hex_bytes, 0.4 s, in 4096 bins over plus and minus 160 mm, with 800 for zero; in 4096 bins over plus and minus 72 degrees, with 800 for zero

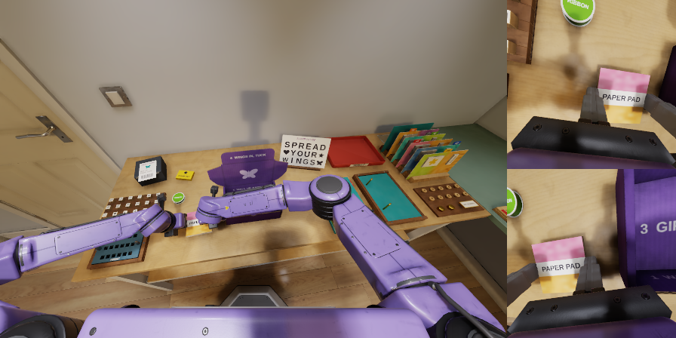R -165 670 289, -17 95 26, 97 12 22, 0. L -282 669 266, 7 95 31, 98 -12 15, 0. Base. Head 0 50. Camera 1500, 0 77 64, 100 0 0

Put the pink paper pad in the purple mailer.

8397EA748800800800FFF82E813743800800800FFF800800800800800
